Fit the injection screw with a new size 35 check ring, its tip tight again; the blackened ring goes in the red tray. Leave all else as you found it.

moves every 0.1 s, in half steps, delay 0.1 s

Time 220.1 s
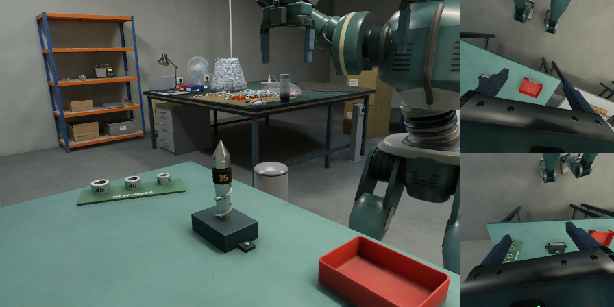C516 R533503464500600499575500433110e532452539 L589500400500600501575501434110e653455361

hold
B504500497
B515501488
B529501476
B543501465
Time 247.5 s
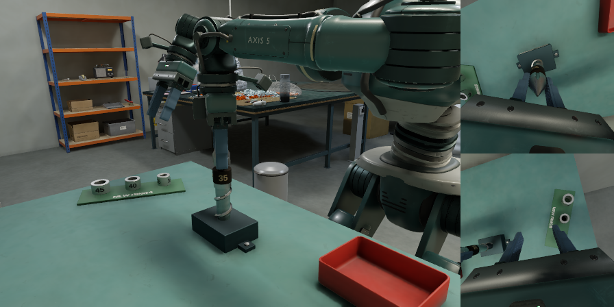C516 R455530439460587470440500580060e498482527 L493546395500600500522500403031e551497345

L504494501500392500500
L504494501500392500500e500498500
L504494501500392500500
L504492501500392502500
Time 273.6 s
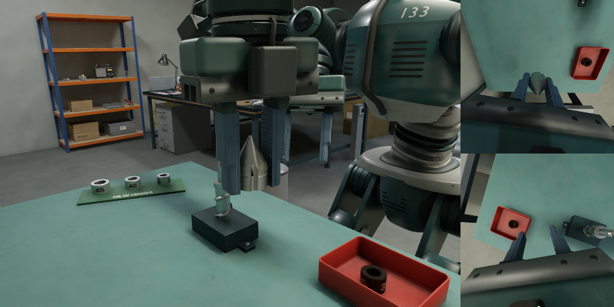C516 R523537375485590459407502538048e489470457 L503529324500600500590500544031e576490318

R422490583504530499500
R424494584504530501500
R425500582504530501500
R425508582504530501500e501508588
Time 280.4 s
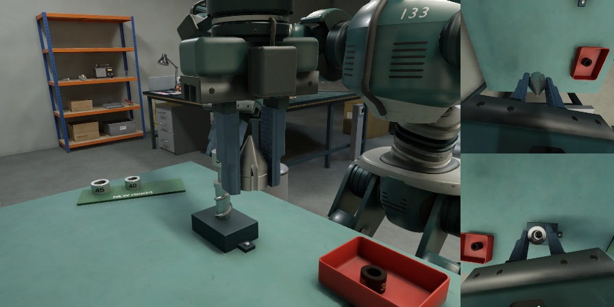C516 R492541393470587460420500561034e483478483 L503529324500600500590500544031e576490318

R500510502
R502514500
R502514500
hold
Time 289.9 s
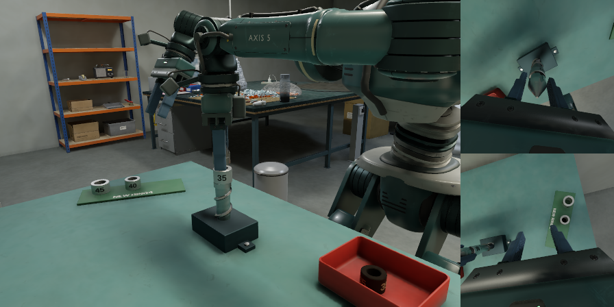C516 R455528438460587470439500579052e498483527 L494547395500600500507500600041e551495345

L500500498500414500500
L500500500500396500500e500496500
L500500500500392500500
L500498500500392500500
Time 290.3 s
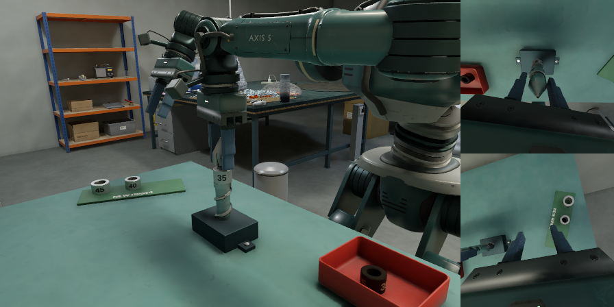C516 R455528438460587470439500579052e498483527 L494547394500600500448500585041e551495345

L500498500502392500500
L500500500502392502500e500500498
L500500500500392500500
L500500500500392500500
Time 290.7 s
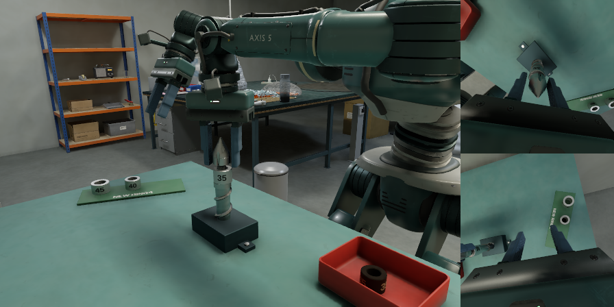C516 R455528438460587470439500579052e498483527 L494546394500600500402500521041e551495345

R500500500 L500500500500392500500e500498500
L500500500500392500500
L500500500500390500500
L500500500500390502500
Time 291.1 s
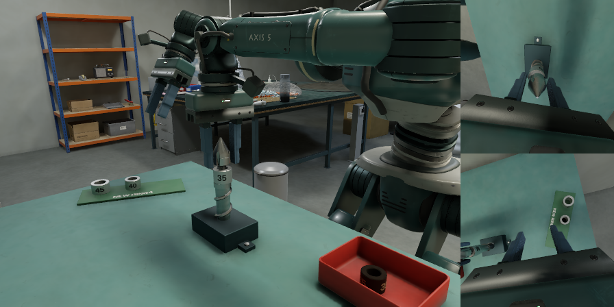C516 R455528438460587470439500580052e498483527 L494546394500600500417500445041e551495345

L500500500500392502500e503498497
L500500500502392500500
L500498500502392500500
L500500500500392500500
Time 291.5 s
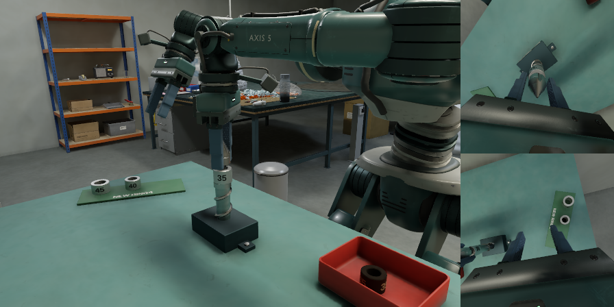C516 R455528438460587470439500580052e498483527 L494546394500600500473500404041e551496345

L500500500500392500500e500498500
L500500500500392500500
L500498500500392502500
L500500500502392502500
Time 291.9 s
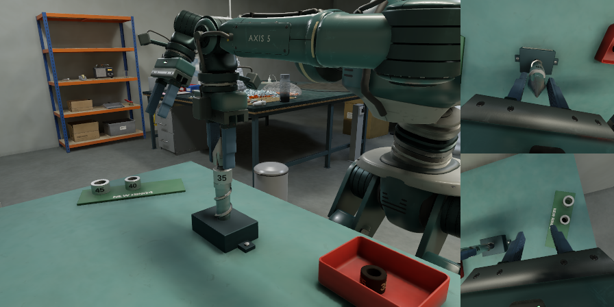C516 R455528438460587470439500580052e498483527 L494546394500600500559500419041e551496345

L500500500502392500500e500504500
L500500500500392500500
L500500500500392502500
L500500500500390502500e503500497
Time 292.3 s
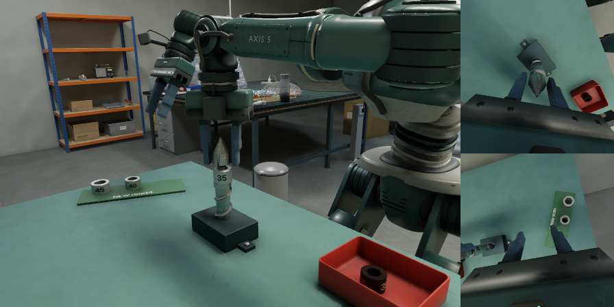C516 R455528438460587470439500579052e498482527 L494546395500600500599500486041e551497345

L500498500502398500500
L500498500502436500500
L500500500
hold
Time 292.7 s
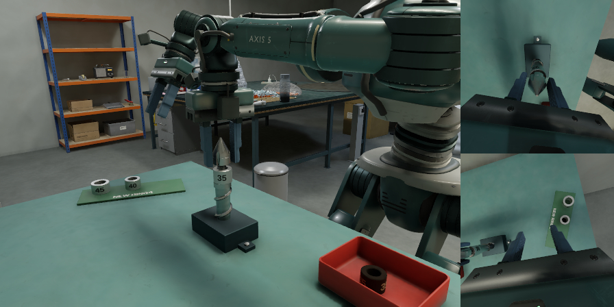C516 R455528438460587470439500580052e498483527 L494546394500600500590500544041e551497345

hold
L500500500500500500460
hold
hold
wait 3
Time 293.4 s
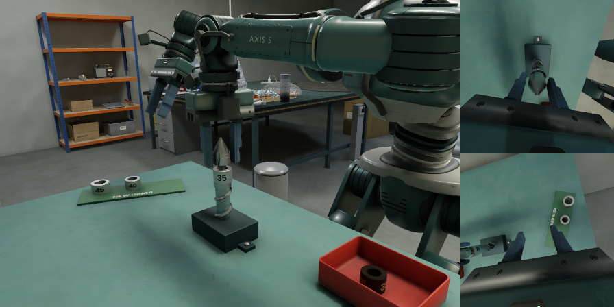C516 R455528438460587470439500579052e498483527 L494546394500600500590500544041e551498345

hold
hold
L500500500500508500500
L500500500498544500500
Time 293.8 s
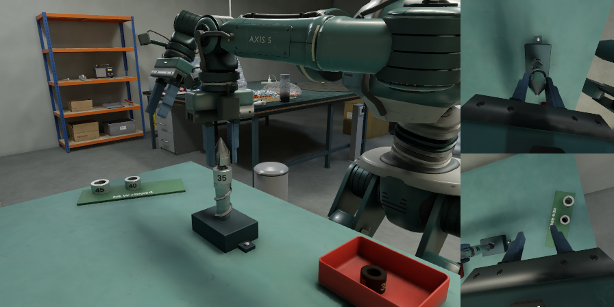C516 R455528438460587470439500579052e498483527 L494546394500600500590500544031e551498345

L500500500498584500500
L502500500498604500500e498492502
L502500500498608498500
L502500500498610498500
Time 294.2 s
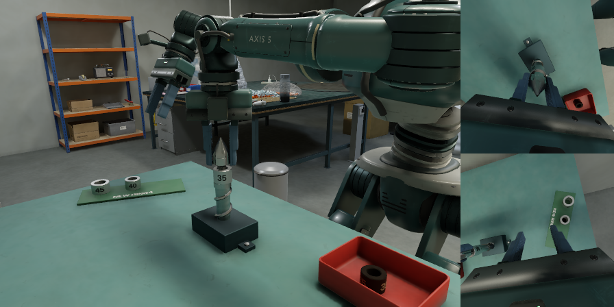C516 R455528438461587470439500579052e498483527 L494546394500600500599500484031e551497345

L502500500498610498500
L502500500498608498500e502492498
L502500500498608498500
L502500500498608498500
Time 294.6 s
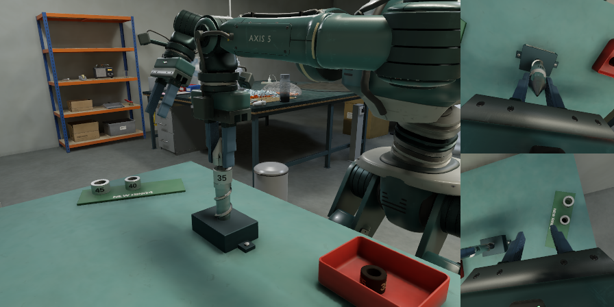C516 R455528438460587470439500579052e498483527 L494546394500600500556501417031e551496345

L502500500498608500500
L504500499498610500500
L504500499496610499500e500494500
L502500498496608499500
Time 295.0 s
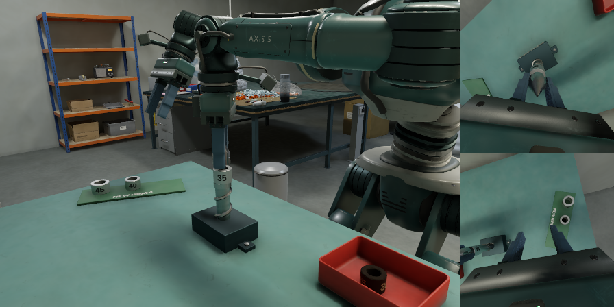C516 R455528438461587470439500579052e498482527 L494546395500600501479501402031e551497345

L502500498496608499500
L502500498496608499500
L502500498496608499500e500492500
L502500498498610500500
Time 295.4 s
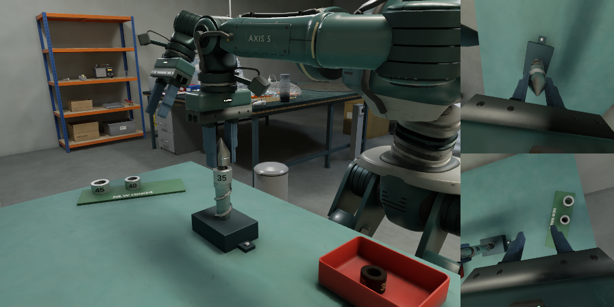C516 R455528438461587470439500579052e498482527 L494546395500600501415500447031e551496345

L502500498498610500500
L502500498498608500500
L500500498498608500500e500492500
L500500498498608502500
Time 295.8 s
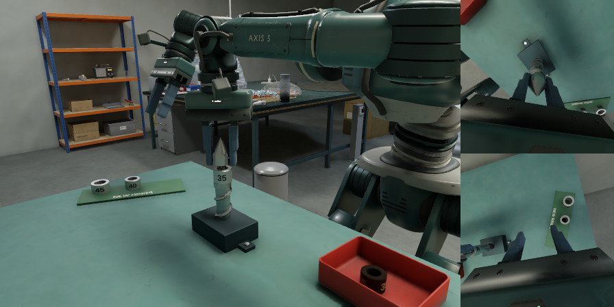C516 R455528438460587470439500580052e498483527 L494546395500600501403500525031e551496345

L500500498498608502500
L500500498498608500500
L500500498498608500500e500496500
L500500498498608500500
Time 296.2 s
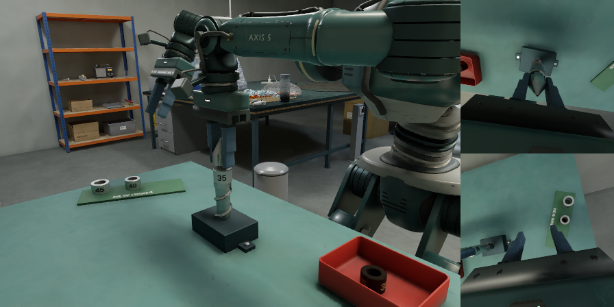C516 R455528438460587470439500579052e498483527 L494546395500600501442500581031e551495345

L500500498498602500500
L500500498498564500500
L500500500498524500500
hold
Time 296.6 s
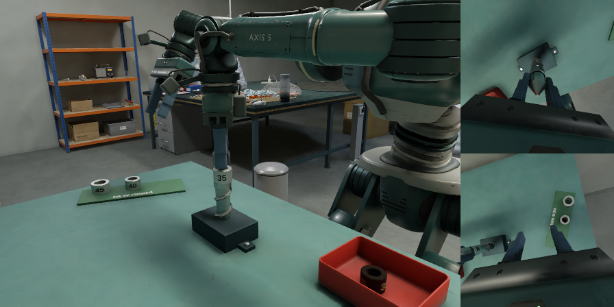C516 R455528438460587470439500579052e498483527 L494546395500600501505499600031e551495345

hold
L500500500498500500510
hold
hold
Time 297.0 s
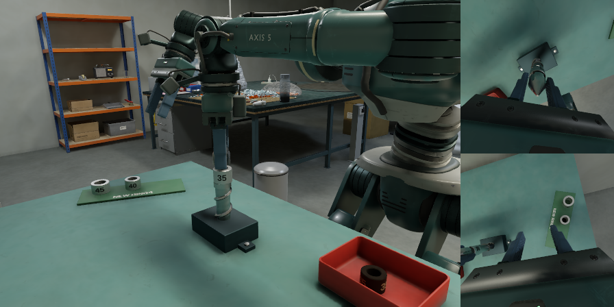C516 R455528438460587470439500579052e498483527 L494546395500600500507500600040e551495345

hold
L500500500500492502500
L500500500500454502500e500494498
L500500498500416500500
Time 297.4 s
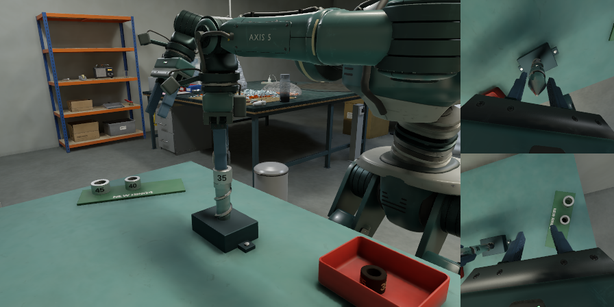C516 R455528438460587470439500579052e498483527 L494546395500600500501500600041e551495345

L500500500500396500500
L500500500502392500500
L500500500502392500500e500498498
L500500500500392500500
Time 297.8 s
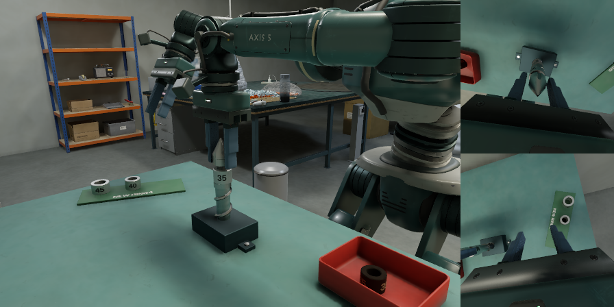C516 R455528438460587470439500580052e498483527 L494546394500600500432500573041e551495345

L500500500500392500500
L500500500500392502500
L500500500500392502500e500500500
L500500500500392500500
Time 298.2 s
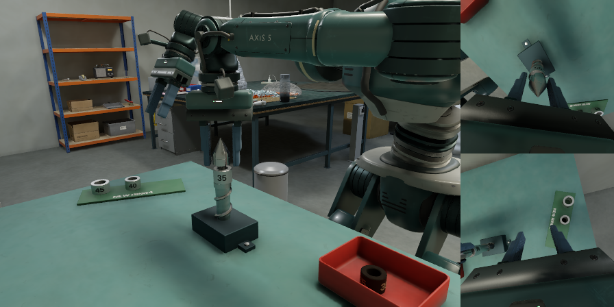C516 R455528438460587470439500580052e498483527 L494546394500600500400500501041e551495345

L500502500502392500500
L500502500502390500500e498500502
L500500500500390500500
L500498500500392500500
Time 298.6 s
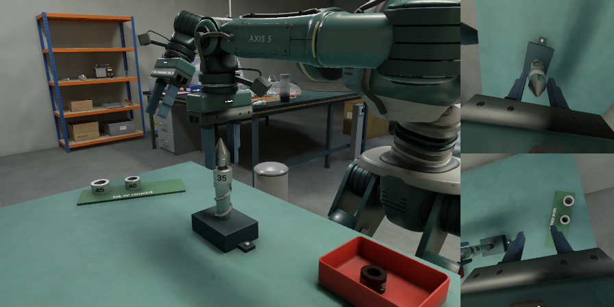C516 R455528438460587470439500579052e498482527 L494546394500600500430500428041e551496345

L500500500500392500500
L500500500500392500500e500496500
L500500500500392502500
L500498500500392502500
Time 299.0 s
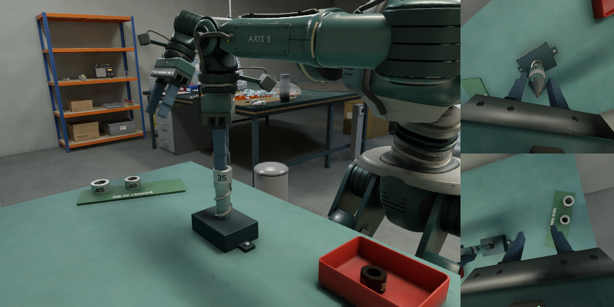C516 R455528438460587470439500580052e498483527 L494546395500600500503500400041e551496345

L500500500502392500500
L500502500502392500500
L500500500500392500500e500498500
L500500500500392502500
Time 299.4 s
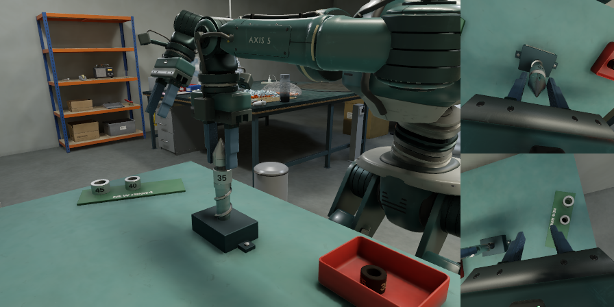C516 R455528438460587470439500580052e498483527 L494546395500600500574500433041e551497345

L500500500500390502500
L500500498502390500500
L500500500502392500500e500502500
L500500500500400500500
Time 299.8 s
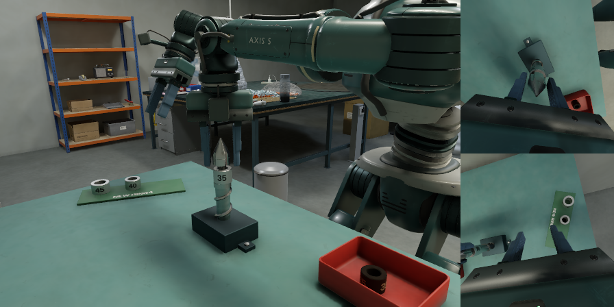C516 R455528438460587470439500580052e498483527 L494546394500600500600500507041e551498345

L500500500500436500500
hold
L500500500
hold
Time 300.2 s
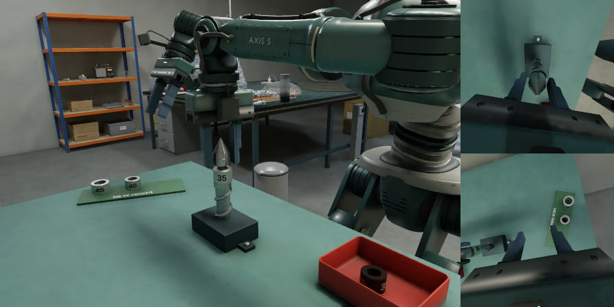C516 R455528438460587470439500579052e498482527 L494546394500600500590500544041e551498345

L500500500500500500460
L500500500
hold
hold
L500500500500508500500
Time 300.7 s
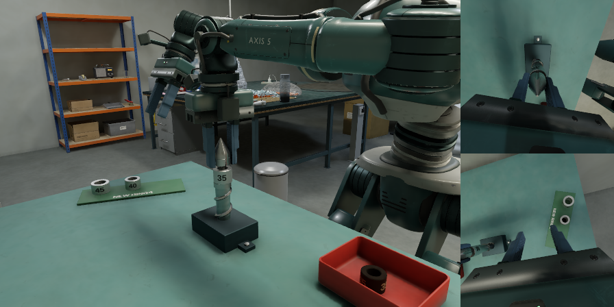C516 R455528438460587470439500579052e498482527 L494546394500600500590500544031e551498345

L500500500500546500500
L500500500498584500500
L500500500498604500500e500494500
L502500500500608500500
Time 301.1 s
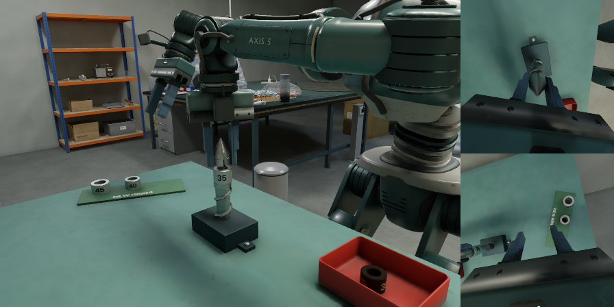C516 R455528438460587470439500580052e498482527 L494546394500600500599500513031e551498345

L502500500500608500500
L502500500498608500500e500494500
L502500500498610500500
L502500500498610500500
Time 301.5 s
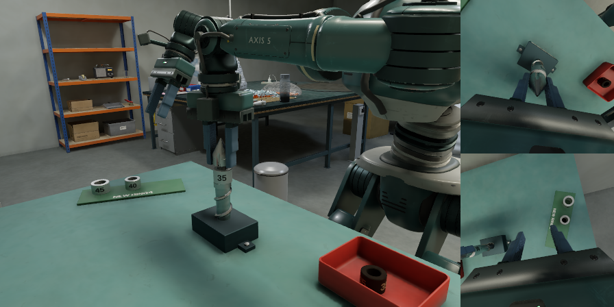C516 R455528438460587470439500580052e498482527 L494546394500600500579500438031e551497345

L502500500498608500500
L502500500498608500500e498492502
L502500498498610500500
L502500498498608500500
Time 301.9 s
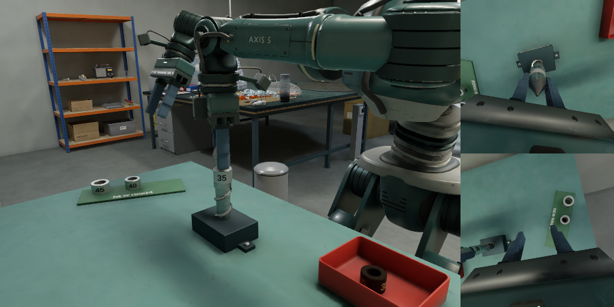C516 R455528438461587470439500579052e498483527 L494546395500600501520501402031e551496345

L502500498496608499500
L502500498496608499500e500496502
L502500498498608500500
L502500498498608500500
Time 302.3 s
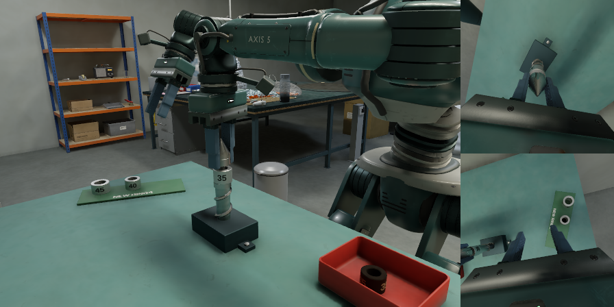C516 R455528438460587470439500580052e498483527 L494546395500600501435501424031e551496345

L502500498498610500500e500494500
L502500498498610502500
L502500498498608502500
L500500498498608502500
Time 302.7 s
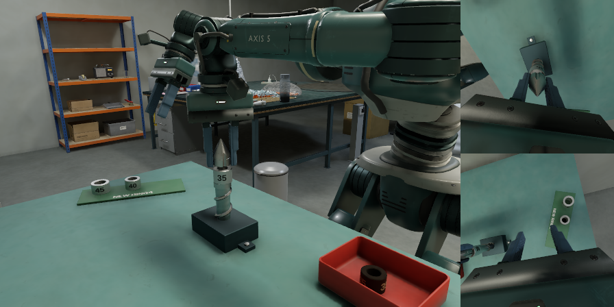C516 R455528438460587470439500579052e498482527 L494546395500600501401500485031e551495345

L500500498498608500500e500494500
L500500498498608500500
L500500498498608502500
L500500498498608500500
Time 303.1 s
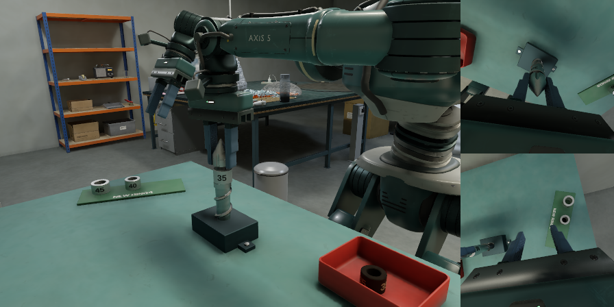C516 R455528438460587470439500580052e498483527 L494547395500600501427500568031e551495345

L500500498498608500500e500496500
L500500498498602500500
L500500498498564500500
L500500500498524500500
